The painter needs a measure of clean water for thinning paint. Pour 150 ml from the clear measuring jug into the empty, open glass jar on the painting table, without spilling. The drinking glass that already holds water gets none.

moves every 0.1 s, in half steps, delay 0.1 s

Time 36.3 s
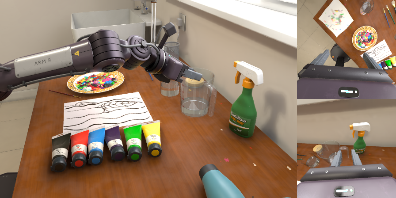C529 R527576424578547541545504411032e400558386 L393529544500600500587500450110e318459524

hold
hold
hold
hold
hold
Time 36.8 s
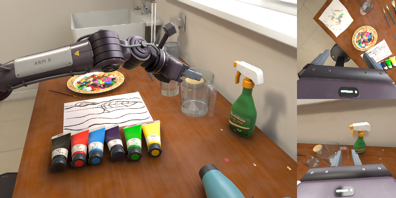C529 R527576424578547541545504411032e400558386 L393529544500600500587500450110e318459524

done
